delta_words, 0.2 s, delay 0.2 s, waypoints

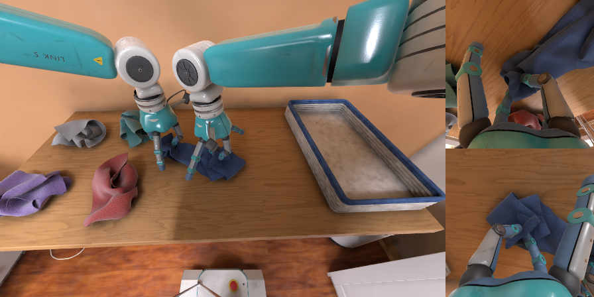R -9 320 262, 15 98 -13, -74 20 65, 1, tips 0 -4 121, 98 0 107, 0 11 123, -98 0 107. L -150 322 304, 1 100 0, 100 -1 1, 2, tips 0 10 122, 75 0 122, 0 -6 123, -75 0 122. Base. Head 0 48. Camera 354, 0 74 67, 100 0 0

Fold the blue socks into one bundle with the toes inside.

R right 1 tipleft 1 open 17t500487502i500500500m500509499r500500500 L right 0 tipaway 0 close 2t500469473i501500499m500541450r499500500 B501500500 E500500
